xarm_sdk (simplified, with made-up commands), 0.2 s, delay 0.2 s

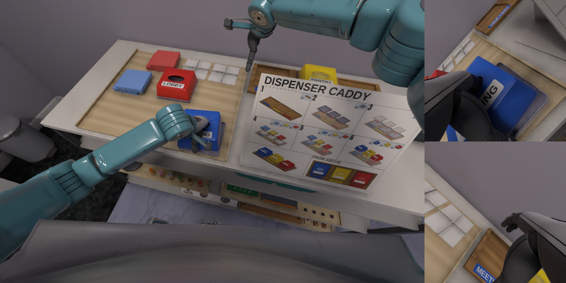R 684 -109 197, 0 0 -100, 98 -21 0, 96, tips 16 -31 112, 21 124 112, 4 124 113. L 434 59 38, -10 3 -99, -95 30 10, 59, tips 14 -4 124, 21 -78 125, 4 -78 126. Base. Camera 122 3 566, 51 2 -86, 4 -100 0
right.set_servo_cartesian([684.3, -108.9, 196.7, 179.9, 0.0, 77.8])
right.set_gripper_position(850)
right.move_thumb(15.6, -31.1, 111.5)
right.move_index(20.9, 124.0, 112.0)
right.move_middle(3.8, 124.4, 113.3)
left.set_servo_cartesian([434.4, 58.8, 38.1, 174.1, -0.1, -107.4])
left.set_gripper_position(521)
left.move_thumb(13.9, -3.9, 124.4)
left.move_index(21.2, -77.9, 125.4)
left.move_middle(4.2, -77.6, 125.5)
base.move(0.0, 0.0, 0.0)

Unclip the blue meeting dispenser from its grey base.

right.set_servo_cartesian([683.3, -108.4, 196.3, 179.9, 0.0, 77.8])
right.move_thumb(14.6, -31.1, 111.4)
right.move_index(21.9, 123.9, 112.0)
right.move_middle(4.8, 124.3, 113.4)
left.set_servo_cartesian([438.9, 58.3, 94.6, 174.2, -0.2, -107.7])
left.set_gripper_position(523)
left.move_thumb(13.9, -3.3, 123.9)
left.move_index(21.2, -77.8, 125.4)
left.move_middle(4.2, -79.3, 124.6)
base.move(0.1, -0.2, 0.0)
